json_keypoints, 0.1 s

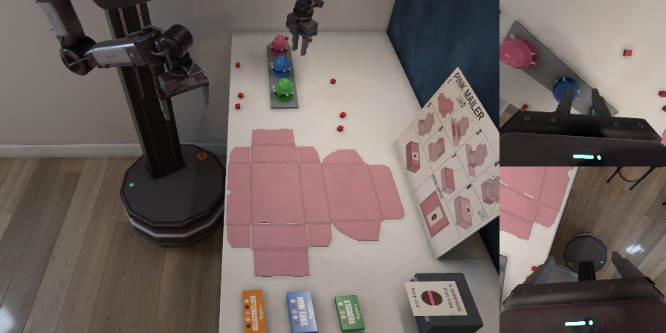R 376 2 985, 0 0 -100, 0 -100 0, 110. L 206 519 919, 0 0 -100, 99 15 0, 34. Base. Camera 1199 -263 1698, -57 33 -75, 50 86 -1
{"right": {"points": [375.8, 2.1, 1105.3, 375.6, 66.8, 985.1, 375.6, -63.2, 985.4]}, "left": {"points": [205.8, 518.7, 1039.5, 232.6, 522.8, 919.5, 179.1, 514.4, 919.5]}, "base": [0.0, 0.0, 0.000]}

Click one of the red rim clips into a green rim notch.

{"right": {"points": [375.9, 1.7, 1105.2, 375.7, 66.4, 985.0, 375.7, -63.6, 985.3]}, "left": {"points": [267.0, 508.1, 1039.6, 293.9, 512.0, 919.7, 240.3, 504.2, 919.6]}, "base": [0.0, 0.0, -0.001]}
